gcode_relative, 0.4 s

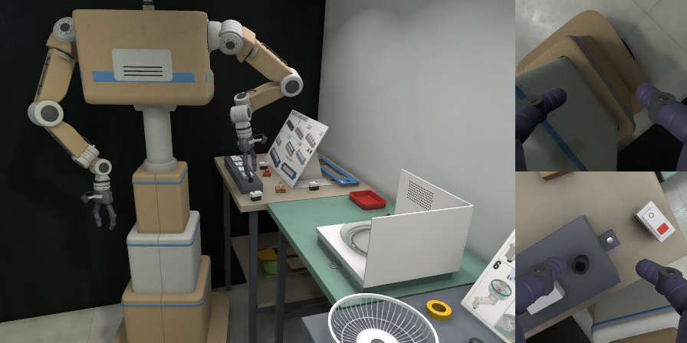R 32 -359 958, -6 -19 -98, -95 31 0, 58, tips 0 -38 146, 0 37 147. L -56 224 757, -18 -2 -98, 53 84 -11, 58, tips 0 38 146, 0 -37 147. Base. Camera -1364 -357 1454, 94 -2 -34, -1 -100 1

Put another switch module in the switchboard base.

T1 G91 G1 X-35.6 Y-8.7 Z-7.5 A-5.9 B2.3 C-15.4 S57.8
T2 G91 G1 X0.0 Y0.0 Z0.0 A0.0 B0.0 C0.0 S58.8
